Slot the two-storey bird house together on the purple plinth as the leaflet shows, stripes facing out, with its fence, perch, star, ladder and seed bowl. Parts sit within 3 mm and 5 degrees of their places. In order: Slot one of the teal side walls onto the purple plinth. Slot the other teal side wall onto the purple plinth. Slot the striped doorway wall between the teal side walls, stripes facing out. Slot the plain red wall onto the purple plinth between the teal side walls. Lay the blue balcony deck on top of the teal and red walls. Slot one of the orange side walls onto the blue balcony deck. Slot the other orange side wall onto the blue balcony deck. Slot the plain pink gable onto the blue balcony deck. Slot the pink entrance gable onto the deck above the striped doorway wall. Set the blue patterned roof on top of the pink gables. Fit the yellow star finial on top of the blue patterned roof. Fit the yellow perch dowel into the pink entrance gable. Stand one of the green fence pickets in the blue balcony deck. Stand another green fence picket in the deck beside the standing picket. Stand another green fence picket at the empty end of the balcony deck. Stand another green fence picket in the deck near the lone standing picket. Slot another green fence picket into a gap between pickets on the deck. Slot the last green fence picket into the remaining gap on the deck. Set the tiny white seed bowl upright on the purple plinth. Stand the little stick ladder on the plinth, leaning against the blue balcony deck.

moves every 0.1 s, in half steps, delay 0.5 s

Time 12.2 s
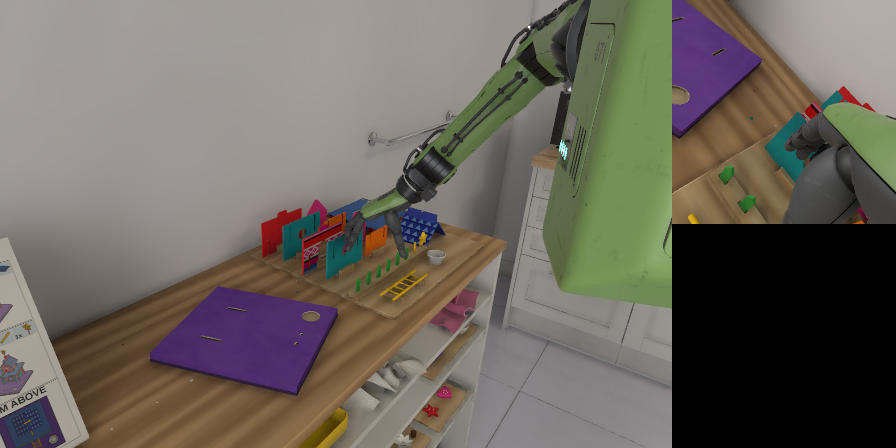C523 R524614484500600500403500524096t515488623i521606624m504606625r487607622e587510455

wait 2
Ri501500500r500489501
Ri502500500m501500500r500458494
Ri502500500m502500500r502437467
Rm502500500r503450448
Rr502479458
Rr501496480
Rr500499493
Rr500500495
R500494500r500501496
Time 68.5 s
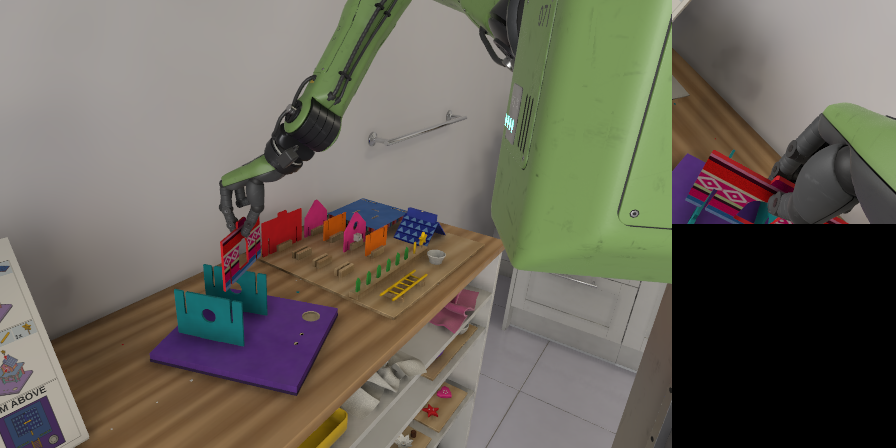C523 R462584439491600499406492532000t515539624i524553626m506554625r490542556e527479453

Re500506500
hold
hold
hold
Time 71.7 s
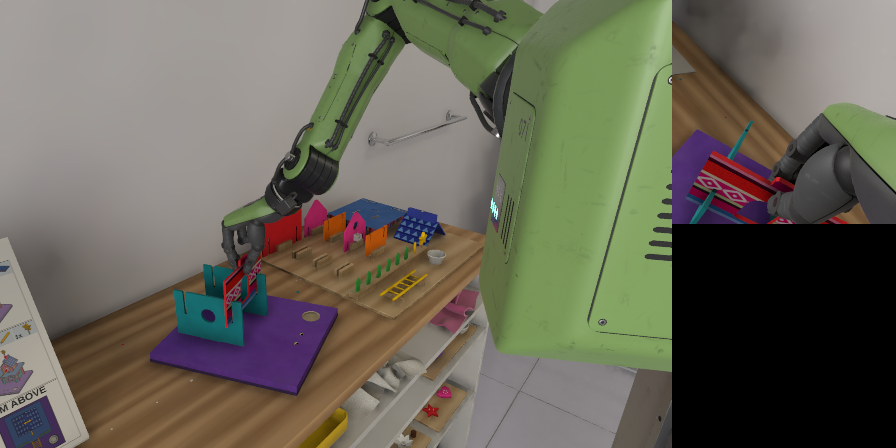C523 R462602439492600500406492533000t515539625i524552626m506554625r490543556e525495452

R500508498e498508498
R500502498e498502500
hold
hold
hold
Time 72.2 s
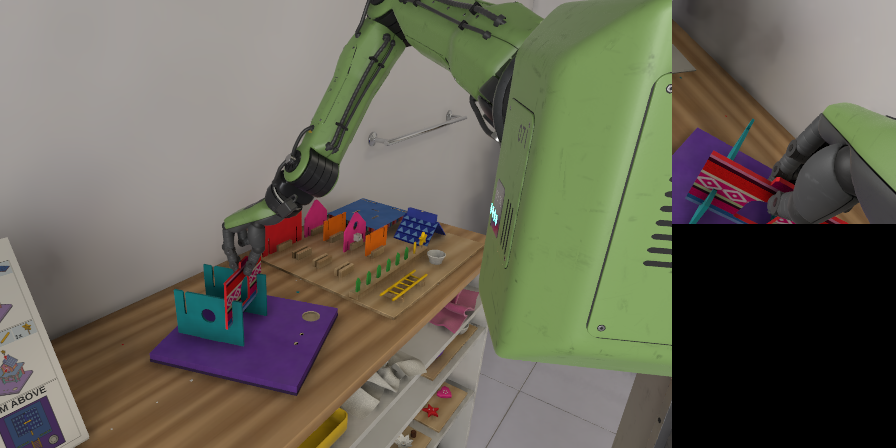C523 R462603439491600500406492533000t515539625i524552626m506554625r490543556e525497452

R500502500
R500514500e500514500
R500530500e500530500
R500542500e498540498
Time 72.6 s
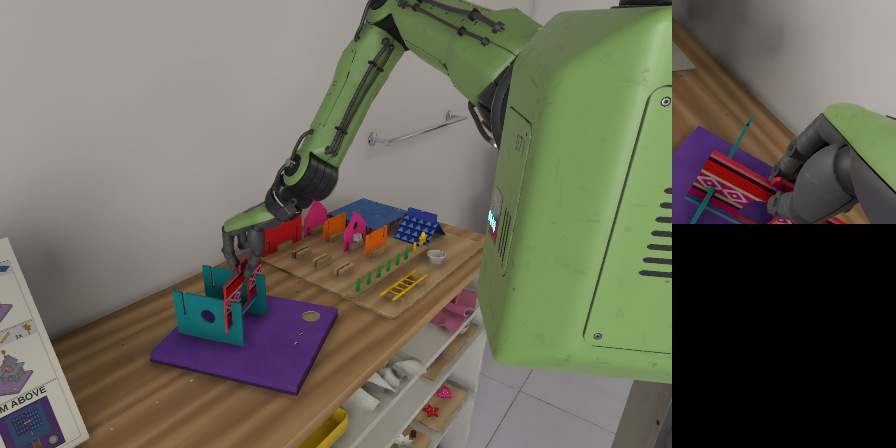C523 R462604439491600500406492533000t515539625i523552626m506554625r490543556e525498452

R500542500e498542500
R500532500e500534500
R500516498e500516500
hold
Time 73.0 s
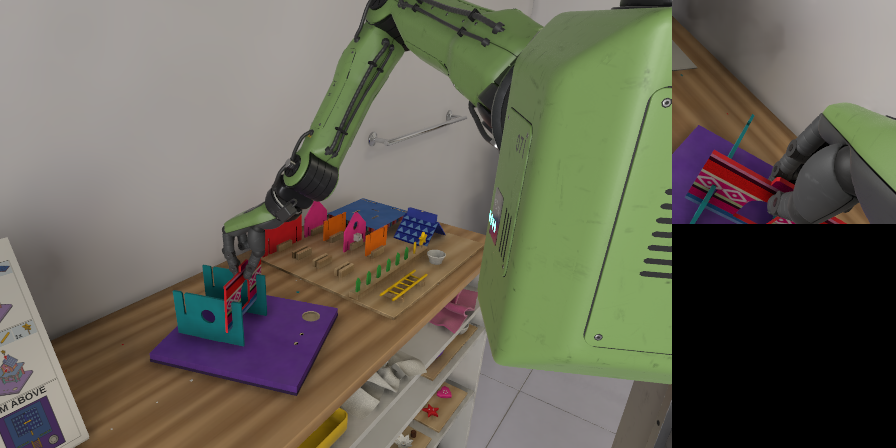C523 R462605439492600500406492533000t515539625i524552626m506554625r490543556e525499452

hold
hold
hold
Rt501506498i499497499m500498499
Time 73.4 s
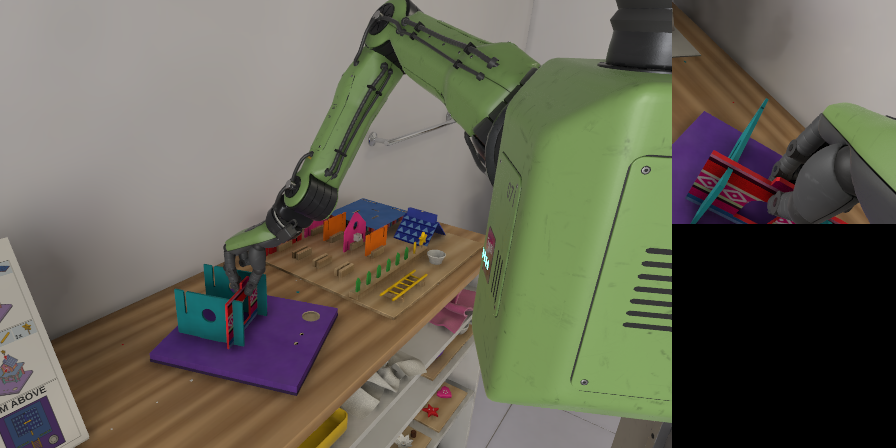C523 R462614439492600500406492533000t515539625i524552626m506554625r490543556e525507452

Rt500501500i500499500m500499500
Rt500499500i500501500m500501500
Rt500497500i500502500m500503500
Rt500496500i500504500m500504500
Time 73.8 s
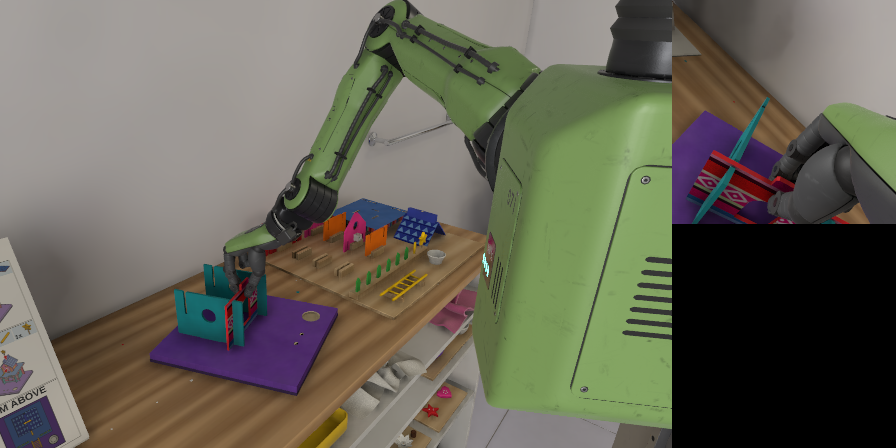C523 R462614439491600500406492533000t515539625i523552625m506554624r490543556e525507452

Rt500493500i501511500m500507500r500499502
Ri500508500r500498506
Rr500497507
Rt501499500r500498506
Rr500499504
Rr500500503
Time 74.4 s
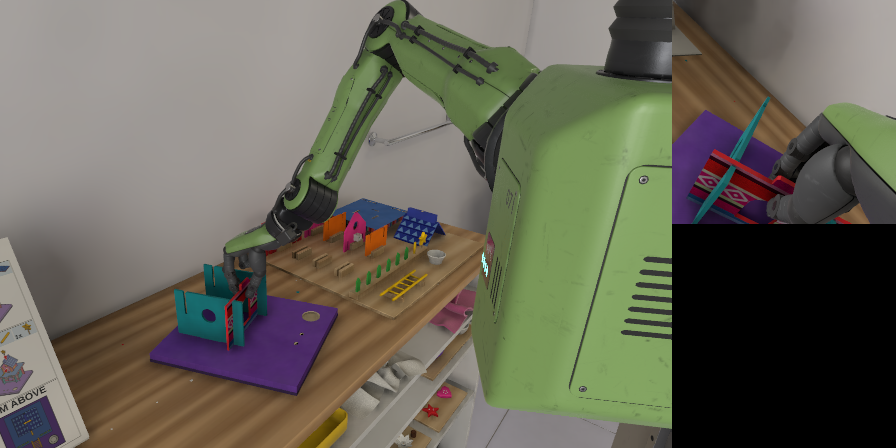C523 R462614439492600500406492533006t515536625i524555626m506557625r490543556e525508452

hold
Rm500501501
hold
hold
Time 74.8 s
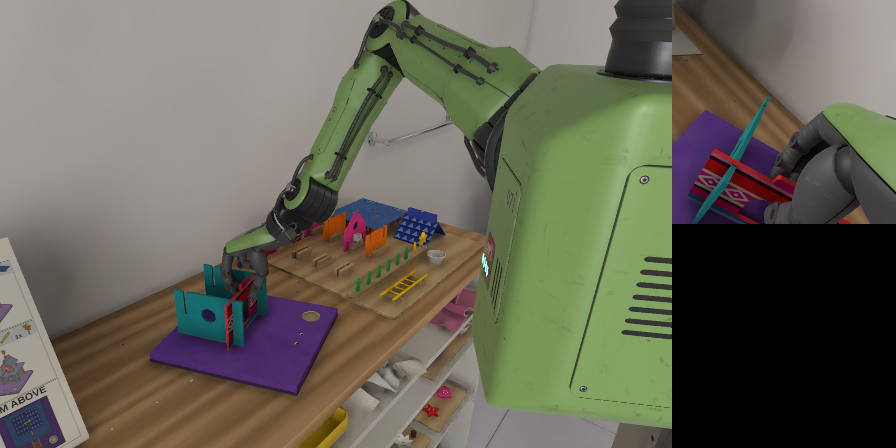C523 R462614439492600500406492533018t515530625i524563626m506562625r490540563e525508452

R500496500e500496500
R500482500e500482500
R500468500e500468500
R500460500e500460500
R502464500e500464500
R502478500e500476500
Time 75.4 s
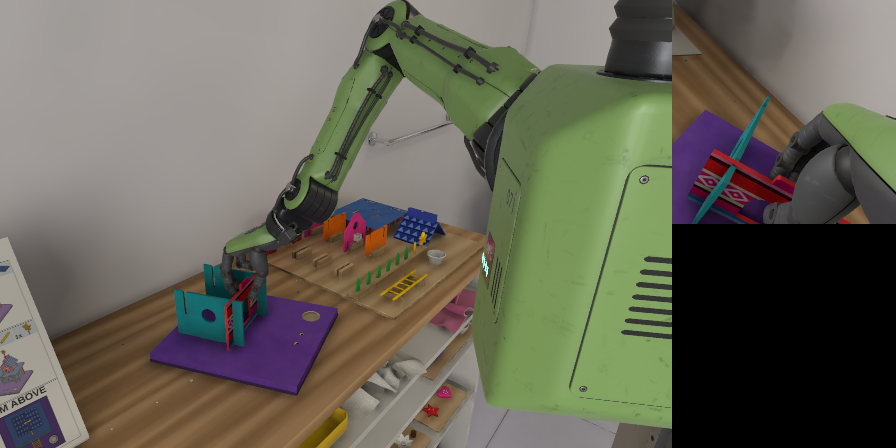C523 R462614439491600500406492533018t515530625i524563626m506564626r490540566e525508452

hold
hold
hold
hold
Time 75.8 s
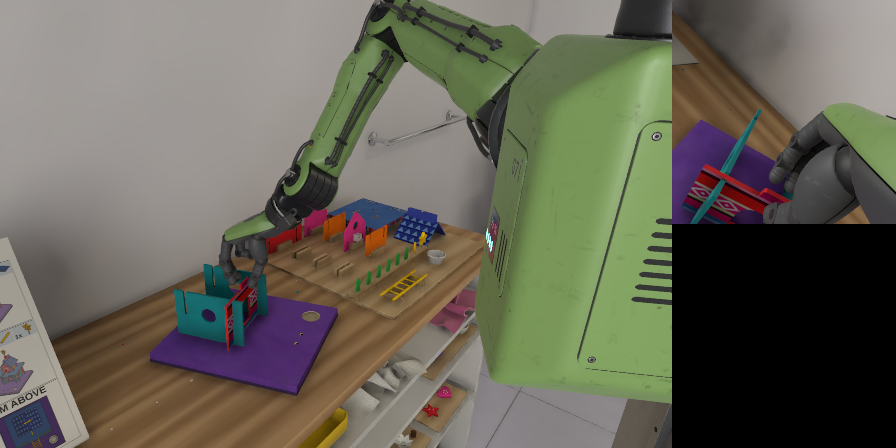C523 R462607439491600500406492533018t515530625i524563626m506564626r490540566e525502452

R499496496
R504488481503500504500
R509478464507502507500
R515464450509504509500
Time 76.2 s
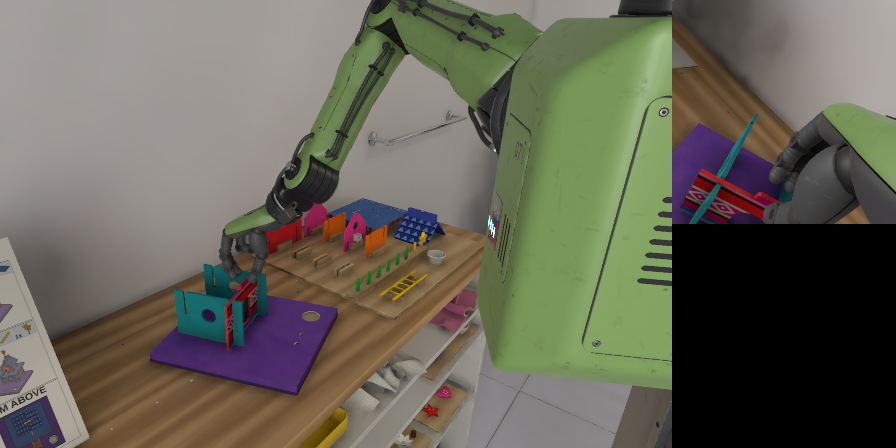C523 R462606439492600500406492533018t515530625i524563626m506564626r490540566e526499452

R520454439510504511500
R524448438510502513500
R527448446510502511500
R523458461507502509500
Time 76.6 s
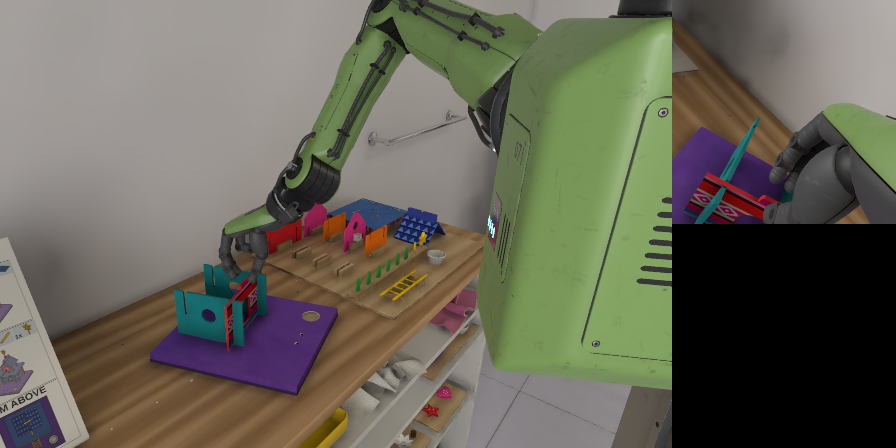C523 R463604437490599501406490533018t515530625i524563626m506564626r490540566e526499452

R517472476503502506500
R509486489
R501496496500500500500
hold
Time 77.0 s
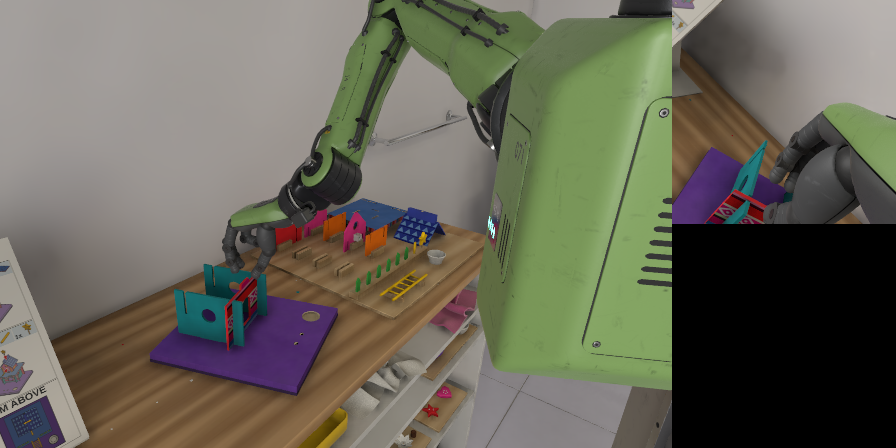C523 R467594424481598509408480534018t515530625i524563626m506564626r490540566e526496451

hold
hold
B500500504
B500500513
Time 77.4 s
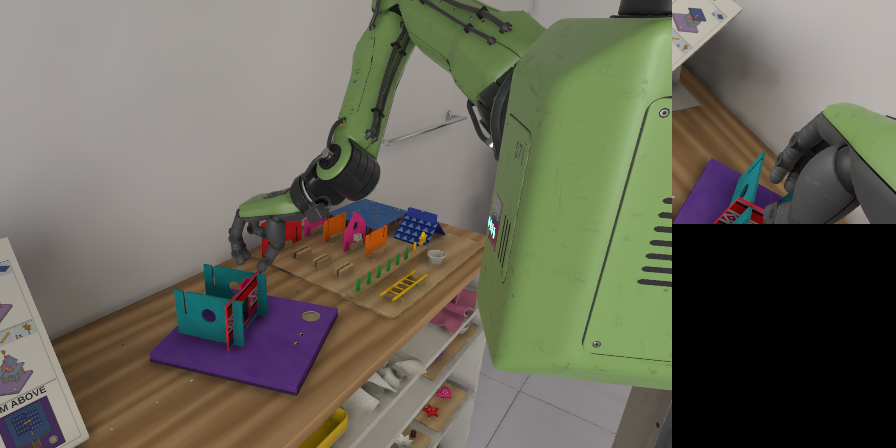C523 R470589420478597511410475535018t515530625i524563626m506564626r490540566e527495451

R500500500 B500500523
R498500498 B500500533
B500500542
B499500550
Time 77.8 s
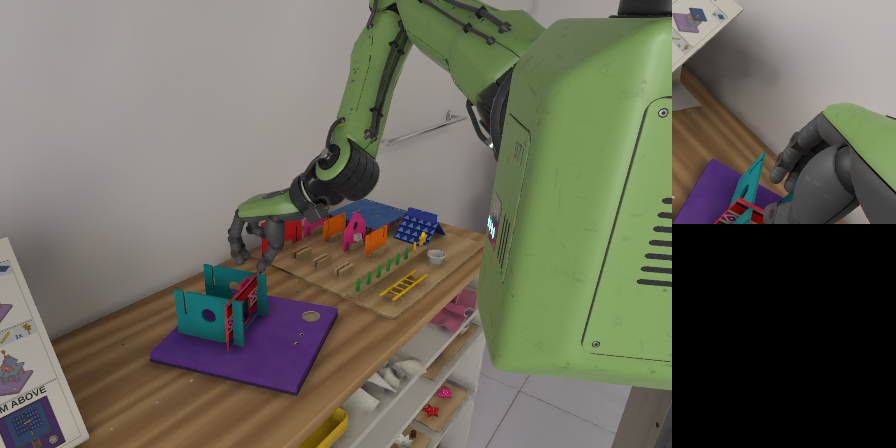C523 R470589420478597511409475535018t515530625i524563626m506564626r490540566e526494451

R500500498 B499500556
B500500563
B500500568
R498500498 B499500574
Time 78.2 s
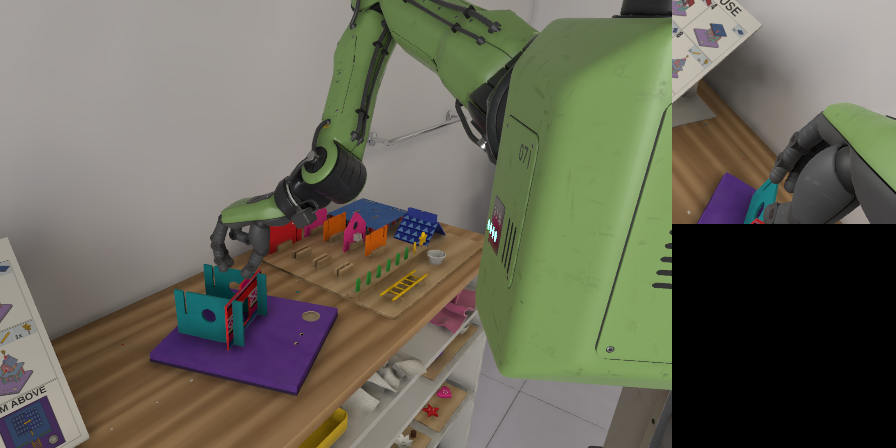C523 R463589412477597509407475528018t515530625i524563626m506564626r490540566e519494448

B499500577
R500498498 B499500580
B500500581
B500500583
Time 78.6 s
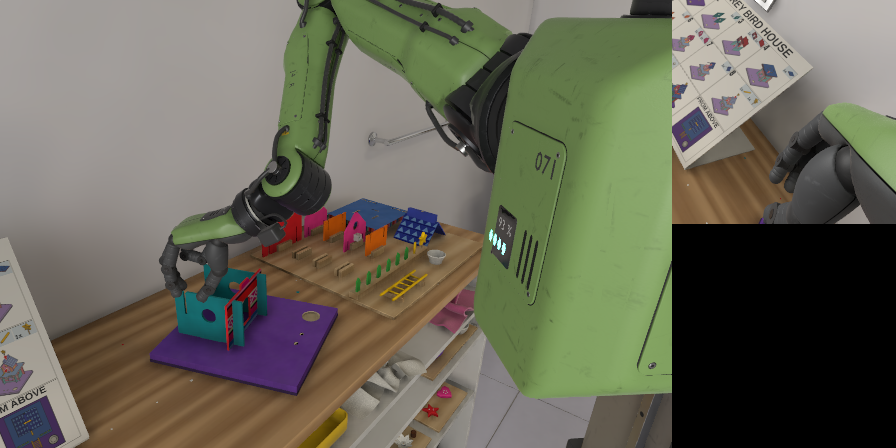C523 R451589393476597505404475511018t515530625i524563626m506564626r490540566e500494439

B499500581
B499500580
B500500576
B500500572
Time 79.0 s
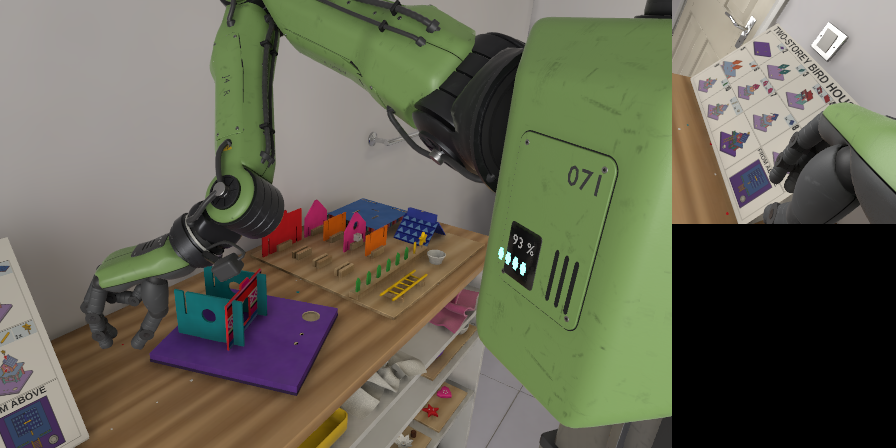C523 R439589365475597500404475488018t515530625i524563626m506564626r490540566e477494421

B499500567
B499500561
B500500555
R502498502 B500500547
